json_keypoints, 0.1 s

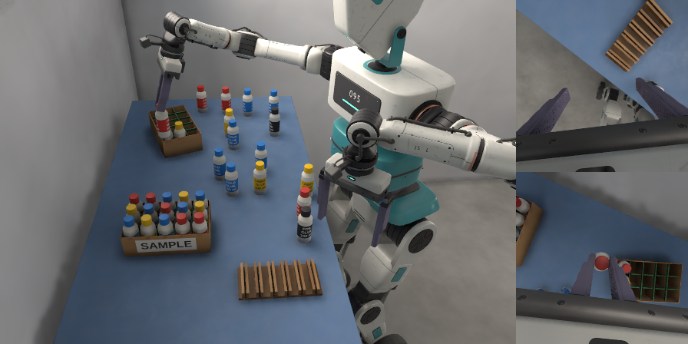R 594 -393 243, 31 -4 -95, -12 -99 0, 26. L 361 300 214, 0 0 -100, 42 -91 0, 128. Base. Camera 872 880 919, -35 -72 -60, -90 44 0
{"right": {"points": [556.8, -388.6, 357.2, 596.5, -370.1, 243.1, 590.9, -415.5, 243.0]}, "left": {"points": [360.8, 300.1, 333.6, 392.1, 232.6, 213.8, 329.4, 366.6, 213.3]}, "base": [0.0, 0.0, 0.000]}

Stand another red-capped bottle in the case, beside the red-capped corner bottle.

{"right": {"points": [544.9, -438.1, 357.2, 582.9, -432.5, 243.1, 580.4, -452.7, 243.1]}, "left": {"points": [360.7, 300.0, 333.6, 392.0, 232.7, 213.8, 329.3, 366.7, 213.4]}}
